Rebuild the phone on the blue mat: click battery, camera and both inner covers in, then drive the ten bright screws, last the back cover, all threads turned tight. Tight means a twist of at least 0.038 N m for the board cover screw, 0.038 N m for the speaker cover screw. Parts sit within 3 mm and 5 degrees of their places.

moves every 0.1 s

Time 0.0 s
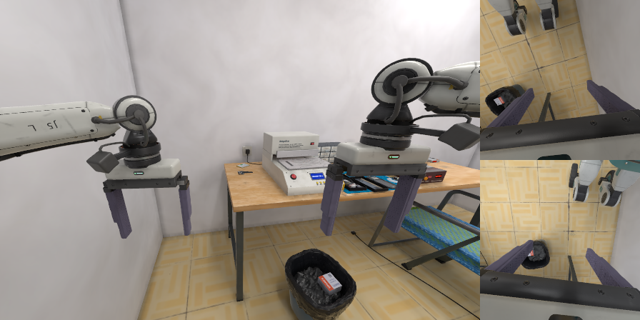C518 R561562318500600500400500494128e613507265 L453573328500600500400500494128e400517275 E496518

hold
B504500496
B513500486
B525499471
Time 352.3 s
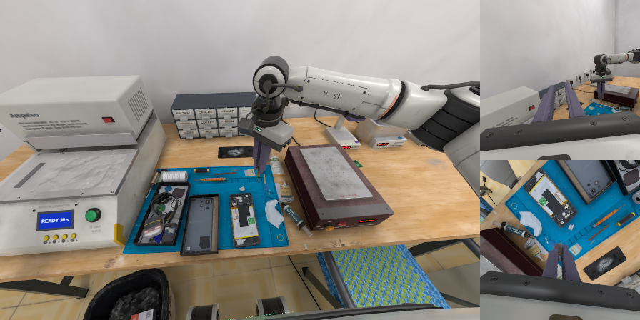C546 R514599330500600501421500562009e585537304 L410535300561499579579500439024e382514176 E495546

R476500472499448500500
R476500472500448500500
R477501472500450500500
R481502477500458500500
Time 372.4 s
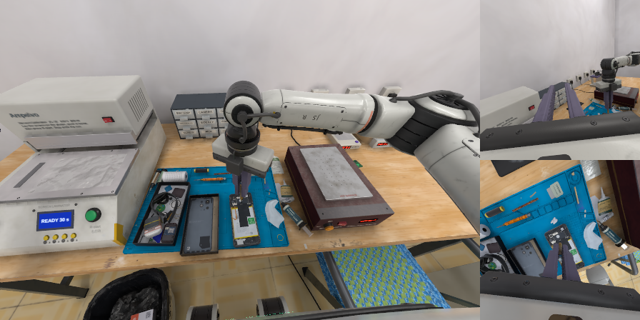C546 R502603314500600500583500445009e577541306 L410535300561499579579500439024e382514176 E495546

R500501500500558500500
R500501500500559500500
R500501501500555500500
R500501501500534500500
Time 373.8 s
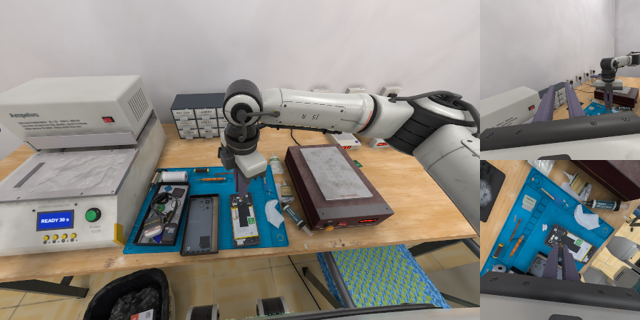C546 R502603314500600500557500418009e576541306 L410535300561499579579500439024e382514176 E495546

R500500500500442500500e500496501
R500500500500442500500
R500499500500442500500
R501500500500442500500
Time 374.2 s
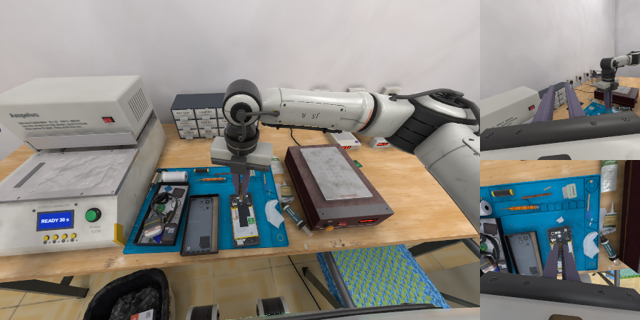C546 R502603314500600500600500492009e576540306 L410535300561499579579500439024e382514176 E495546

R501500500500441500500
R501500500500441500500
R500500501500442501500
R500500501500442501500
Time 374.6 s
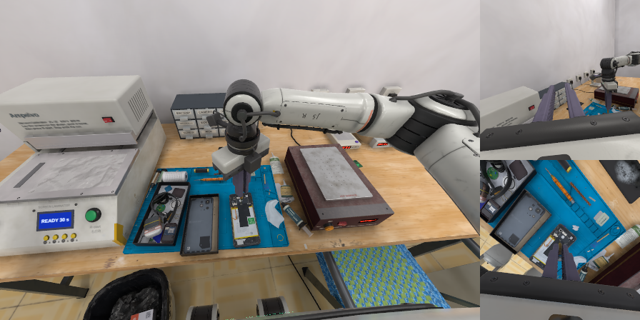C546 R502603314500600500569500573009e576541306 L410535300561499579579500439024e382514176 E495546

R500500500500442500500
R500500500500441500500
R500500501500441500500
R501500501500442500500
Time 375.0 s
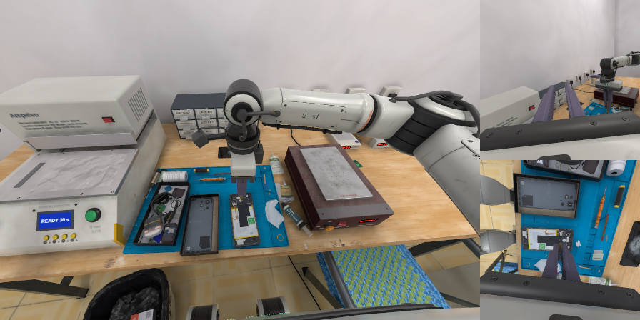C546 R502603314500600500486500599009e576541306 L410535300561499579579500439024e382514176 E495546

R500500500500442500500
R500500500500442500500
R500500500500441500500
R500500500500441500500
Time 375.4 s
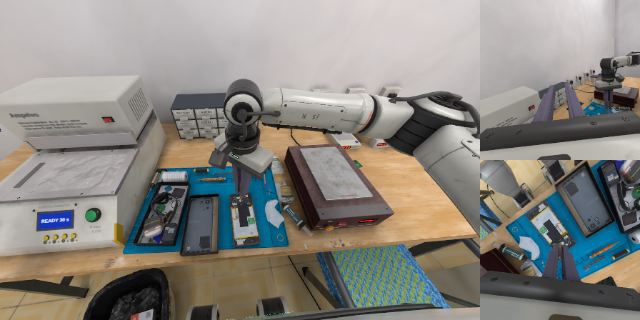C546 R502603314500600500414500552009e576541306 L410535300561499579579500439024e382514176 E495546

R499500500500442500500
R499500500500442500500
R500500500500446500500
R500502500500466500500
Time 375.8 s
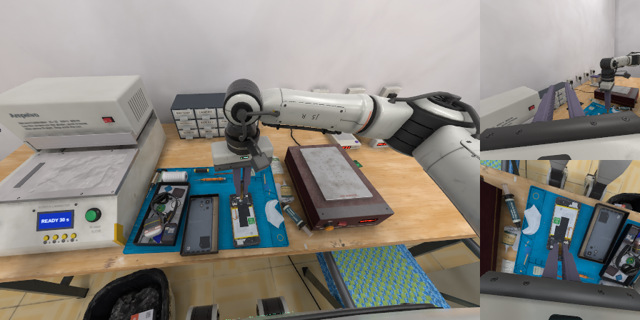C546 R502603314500600500404500473009e576542306 L410535300561499579579500439024e382514176 E495546

R501503500500492500500
R501502500500523500500
R501502500500547500500
R500502500500557499500e499496501
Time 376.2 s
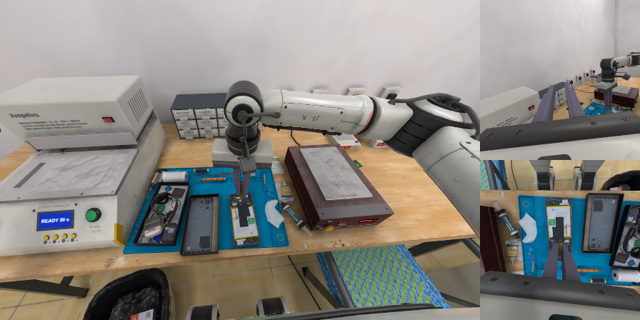C546 R502603314500600500400500505009e577542306 L410535300561499579579500439024e382514176 E495546

R500501500500558499500
R501501499500559500500
R501502499500559501500
R500502500500558500500
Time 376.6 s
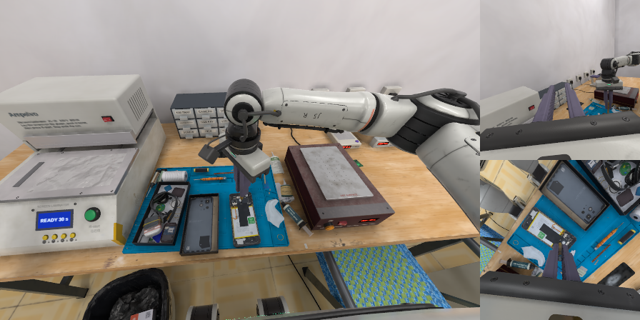C546 R502603314500600500450500587009e577540306 L410534300561499579579500439024e382514176 E495546

R500501500500558500500
R500501500500559500500
R500502500500559500500
R500501499500559500500
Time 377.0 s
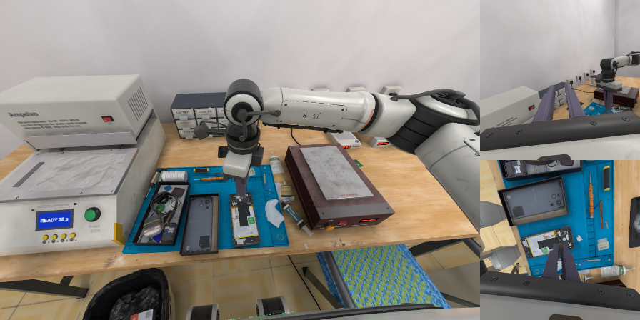C546 R502603314500600500526500597009e577540306 L410534300561499579579500439024e383514176 E495546

R500501499500559500500
R500501500500558500500
R500501500500558500500
R499501500500558500500
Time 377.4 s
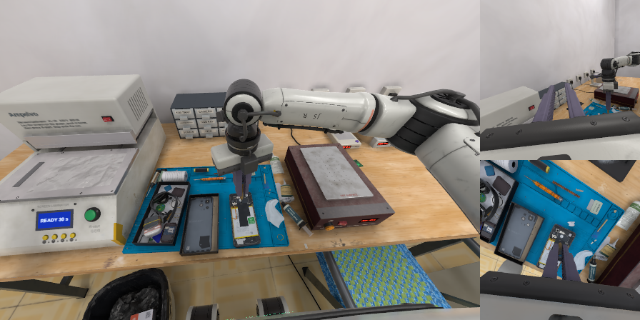C546 R502603314500600500595500530009e577540306 L410534300561499579579500439024e383514176 E495546

R499501500500558500500
R499501500500559500500
R500501500500559500500
R500501500500558500500
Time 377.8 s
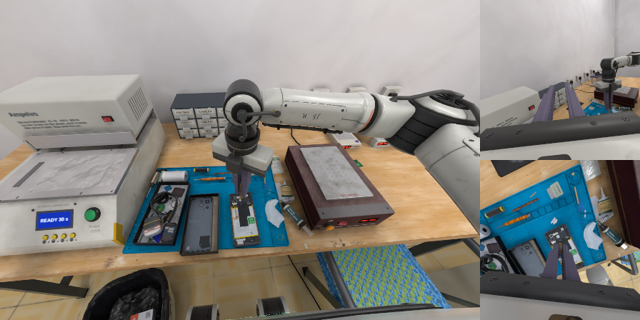C546 R502603314500600500589500454009e577541306 L410534300561499579579500439024e383514176 E495546

R500501500500558500500
R500501500500559500500
R500501500500555500500
R500501500500534500500
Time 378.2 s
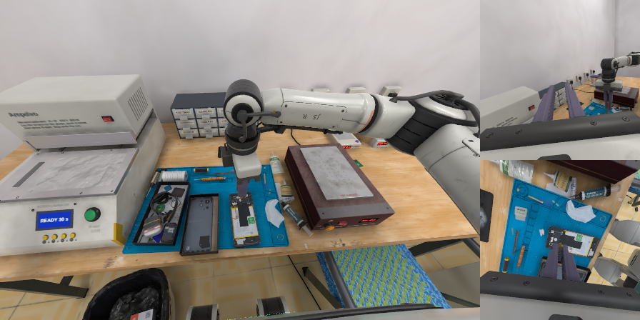C546 R502603314500600500517500401009e577541306 L410534300561499579579500439024e383514176 E495546

hold
hold
R500501500500500500500
hold
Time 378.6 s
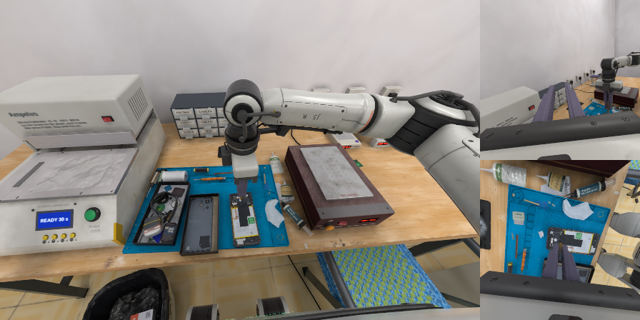C546 R502603314500600500512501401009e577541306 L410534300561499579579500439024e383514176 E495546

hold
R499500501
R499498501500495500500
R499498500500475500500
R500499499500453500500
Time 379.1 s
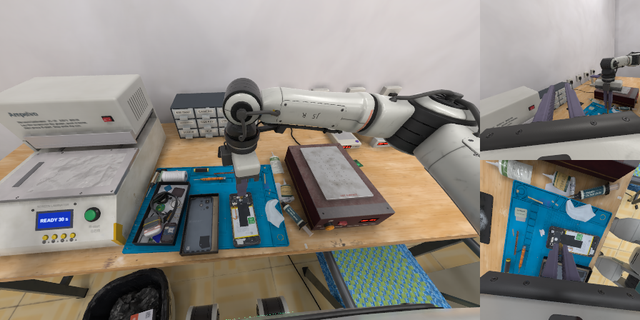C546 R501602314500600500520500402009e576541306 L410534300561499579579500439024e383514176 E495546

R500500500500443500500
R500500500500442500500
R501500500500442500500
R501500500500442500500
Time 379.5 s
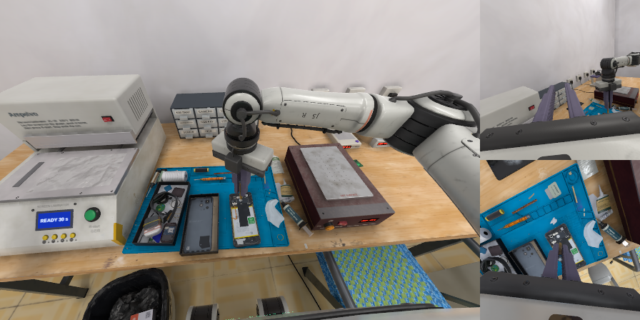C546 R502602314500600500592500460009e576541306 L410534300561499579579500439024e383514176 E495546

R501500500500442500500
R500500500500441500500
R500500500500441500500
R500500500500442500500
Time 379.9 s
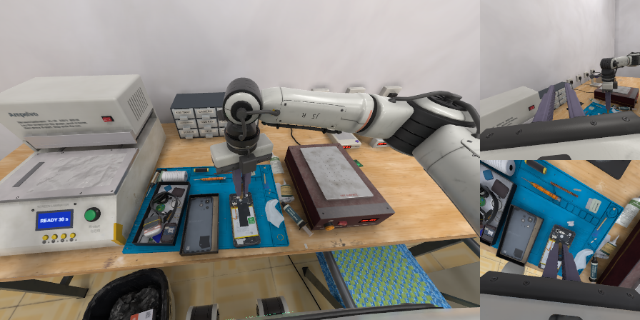C546 R502602314500600500589500546009e576541306 L410534300561499579579500439024e383514176 E495546

R501500500500442500500
R501500501500441500500e500495500
R500500501500441500500
R500500501500442500500
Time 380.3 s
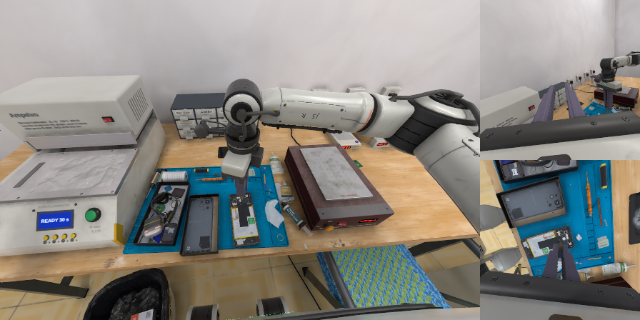C546 R502603314501600500519500598009e576541306 L410535300561499579579500439024e382514176 E495546

R500500500500442500500
R500500500500442500500
R500500500500442500500
R499500500500441500500
